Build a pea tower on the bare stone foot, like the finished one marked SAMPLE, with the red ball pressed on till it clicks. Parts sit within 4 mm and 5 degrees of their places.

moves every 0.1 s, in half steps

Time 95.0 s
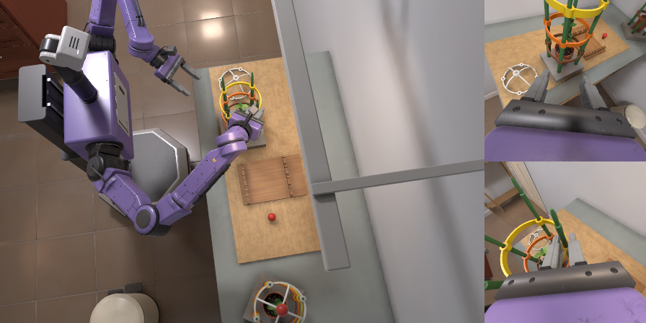C572 R508797389538555575589500454018e426801300 L453812417571559460451500413060e384774517

R500502500500500500510
hold
hold
hold
hold
hold
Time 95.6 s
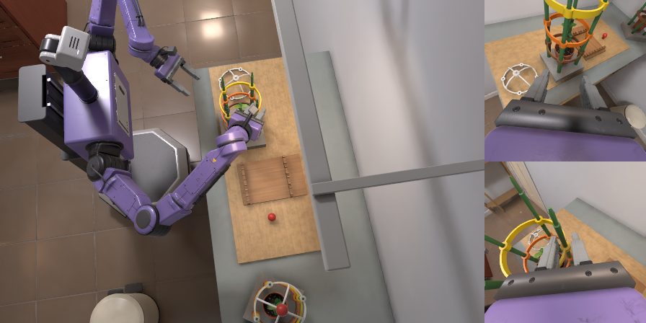C572 R508798389538555575589500454028e426801300 L453812417571559460451500413060e384774517

R497486494 L530522527500492502482
R492474487 L559544555502486504500
R484462470500502500500 L589568584503478508500
R476462453 L603582598503474508500
R467464428500508500500 L609592601503474508500
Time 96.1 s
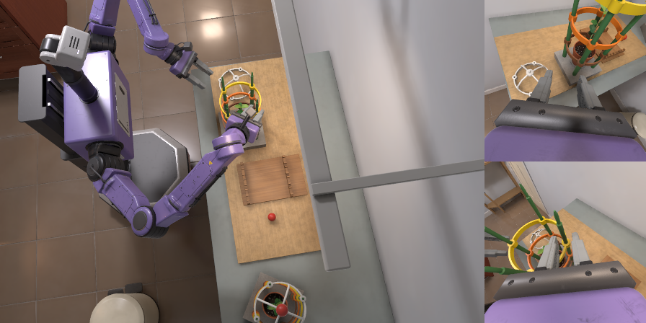C572 R505792384539555574588500453028e424800299 L466822429572562469461499408042e387777520

R456468405500514500500 L609598599505476507500
R441472395500522500500 L604598590505480507500
R425476398500528502500 L594596579505482505500
R405484419498532502500 L574578559502488504500
R388492441498534502533 L554558542
